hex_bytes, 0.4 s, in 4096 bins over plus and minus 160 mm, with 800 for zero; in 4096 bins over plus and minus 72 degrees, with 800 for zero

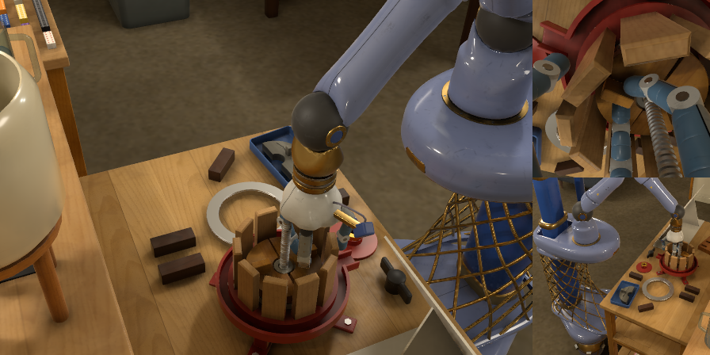R 81 727 626, 0 100 0, -95 0 -32, 40, tips 0 -58 146, 11 5 146, -12 7 147. Base. Camera 843, 2 68 74, 100 -3 0

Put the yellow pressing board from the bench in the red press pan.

8028037FA800800800A9780080080088D82E81777783381A800800800
